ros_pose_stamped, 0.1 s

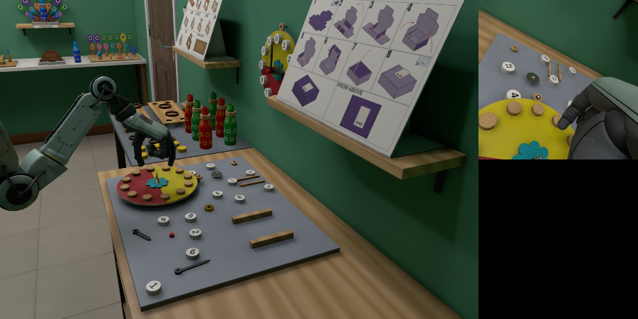R 486 -183 116, 0 0 -100, 54 -84 0, 46, tips 20 12 149, 20 101 150, 8 52 90, -13 49 80. Base. Camera -303 -932 610, 79 45 -42, 51 -86 2
pose: {position: {x: 0.4862, y: -0.1831, z: 0.1162}, orientation: {x: 0.960, y: 0.279, z: 0.001, w: 0.001}}
gripper: {position: 0.0457}
thumb: {thumb_x: 0.0197, thumb_y: 0.0117, thumb_z: 0.1485}
index: {index_x: 0.0199, index_y: 0.1008, index_z: 0.1497}
middle: {middle_x: 0.0079, middle_y: 0.0521, middle_z: 0.0896}
ring: {ring_x: -0.0133, ring_y: 0.0486, ring_z: 0.0799}
base: {forward: 0.0000, left: 0.0000, turn_left: 0.000}

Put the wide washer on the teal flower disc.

pose: {position: {x: 0.4860, y: -0.1830, z: 0.1159}, orientation: {x: 0.960, y: 0.279, z: 0.000, w: 0.001}}
gripper: {position: 0.0519}
thumb: {thumb_x: 0.0197, thumb_y: 0.0057, thumb_z: 0.1495}
index: {index_x: 0.0199, index_y: 0.1088, index_z: 0.1507}
middle: {middle_x: 0.0079, middle_y: 0.0522, middle_z: 0.0897}
ring: {ring_x: -0.0133, ring_y: 0.0486, ring_z: 0.0800}
